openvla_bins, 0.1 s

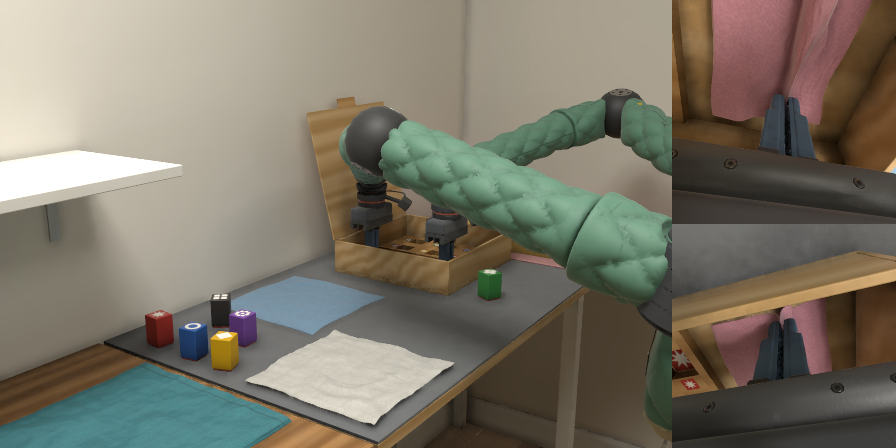R 246 102 1728, 2 97 25, -61 21 -77, 2. L 86 73 1851, 1 97 25, -60 20 -77, 2. Base. Camera 564, -1 -97 -25

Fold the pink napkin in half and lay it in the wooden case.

128 129 129 128 128 128 12 128 129 129 128 128 128 12 128 128 128
